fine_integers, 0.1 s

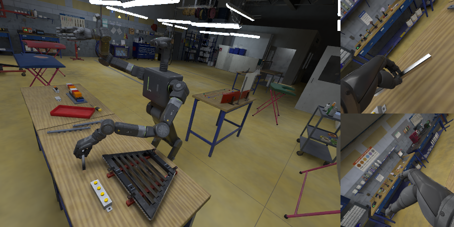R 554 -244 1530, 87 47 -11, 47 -88 -1, 96, tips 15 -12 123, 21 106 124, 4 106 125, -13 107 122, -28 104 102. L 636 122 927, 12 -4 -99, -93 34 -13, 11, tips 14 -37 125, 21 -64 127, 3 -62 126, -10 -40 66, -22 -39 60. Base. Camera 852 894 1587, -68 -60 -43, -70 69 15
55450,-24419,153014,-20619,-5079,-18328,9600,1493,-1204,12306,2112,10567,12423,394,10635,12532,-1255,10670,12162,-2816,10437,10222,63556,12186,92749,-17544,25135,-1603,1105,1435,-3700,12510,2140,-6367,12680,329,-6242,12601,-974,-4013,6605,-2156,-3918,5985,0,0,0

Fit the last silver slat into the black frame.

55447,-24409,153026,-20613,-5087,-18348,9600,1492,-1201,12307,2112,10562,12425,393,10631,12533,-1256,10666,12164,-2816,10434,10224,62115,15016,97686,-17382,24884,-2217,0,1390,-4611,12229,2107,-6087,12546,366,-5751,12418,-975,-4014,6610,-2138,-3919,5996,-2,-4,1
